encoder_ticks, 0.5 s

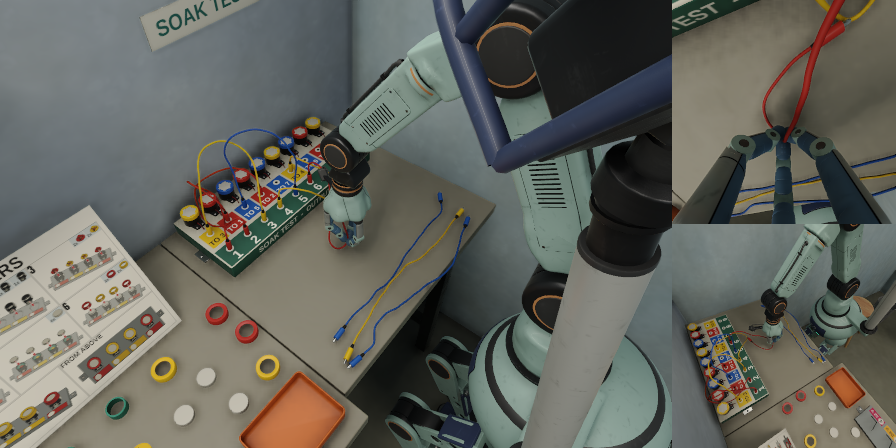R joints -3 12 121 -1 36 141, 379 22 38, 1 0 -100, -74 -68 -1, 0, tips 0 -6 148, 3 4 149, -11 5 148. Torso joints 169. Base. Camera -1 489 781, 43 -49 -76, -77 -64 -3
2013,2180,3424,2041,2457,3650,0,0,-6,148,3,4,149,-11,5,148,169,0,0,2048

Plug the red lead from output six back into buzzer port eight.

2028,2187,3440,2047,2434,3639,4,0,8,140,-14,-8,136,5,-3,138,169,0,0,2048
